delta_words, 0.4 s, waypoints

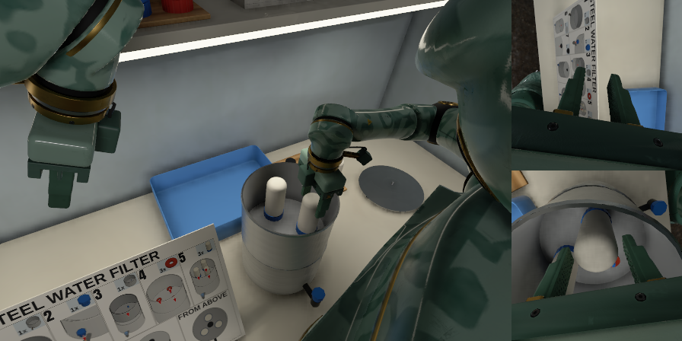R 149 525 449, 0 100 0, 34 0 -94, 60. L -218 263 241, -42 91 -3, -26 -9 96, 28. Base. Camera 784, 2 69 72, 100 -3 0

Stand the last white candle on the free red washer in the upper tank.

R right 18 up 65 away 37 ccw 10 open 3 L right 0 B500500500
